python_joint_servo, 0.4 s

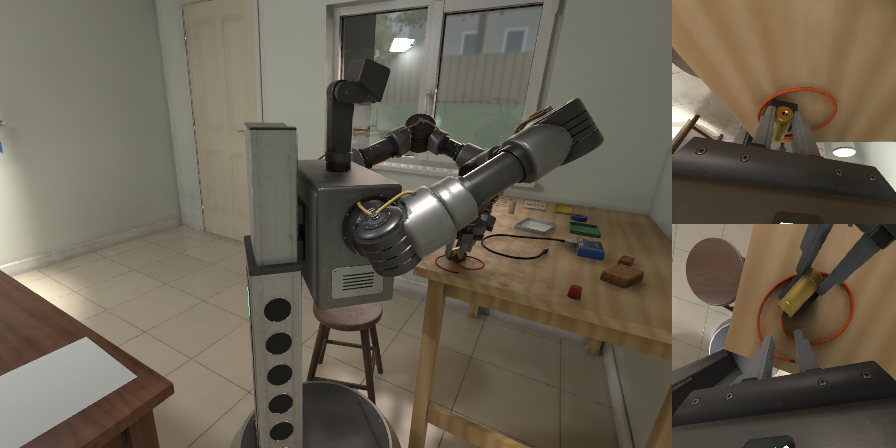R joints 122 7 -115 118 -41 9 -49, 431 24 46, 7 32 -94, 95 -30 -3, 28. L joints 116 6 -124 83 -60 52 5, 505 78 39, -37 -12 -92, 30 -95 0, 25. Torso joints 522. Base. Camera -201 -798 459, 28 90 -32, 96 -29 3
right.servo_j([2.136, 0.126, -2.000, 2.056, -0.719, 0.154, -0.857])
right.gripper.move(0.028)
left.servo_j([2.025, 0.108, -2.170, 1.447, -1.043, 0.914, 0.086])
left.gripper.move(0.025)
torso.move(0.522)
base.move(0.000, 0.000, 0.000)

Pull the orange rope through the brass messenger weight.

right.servo_j([2.089, 0.192, -2.074, 1.917, -0.621, 0.398, -1.577])
left.servo_j([2.025, 0.109, -2.169, 1.448, -1.042, 0.913, 0.087])
left.gripper.move(0.000)
